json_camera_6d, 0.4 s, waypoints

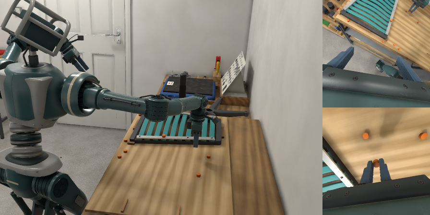R 160 166 1573, -3 93 37, -15 37 -92, 17. L -372 -182 1665, 58 74 33, 13 32 -94, 110. Base. Camera 1641, 3 -92 -38
{"right": {"position": [0.160, 0.166, 1.573], "rotation": [0.988, 0.083, -0.130, -0.152, 0.366, -0.918], "gripper": 0.017}, "left": {"position": [-0.372, -0.182, 1.665], "rotation": [0.806, -0.585, -0.092, 0.126, 0.322, -0.938], "gripper": 0.110}, "base": [0.000, 0.000, 0.000]}

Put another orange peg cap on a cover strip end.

{"right": {"position": [0.141, 0.126, 1.659], "rotation": [0.988, 0.083, -0.130, -0.152, 0.367, -0.918], "gripper": 0.000}, "left": {"position": [-0.373, -0.182, 1.665], "rotation": [0.806, -0.585, -0.092, 0.126, 0.321, -0.939], "gripper": 0.110}, "base": [0.000, 0.000, 0.001]}
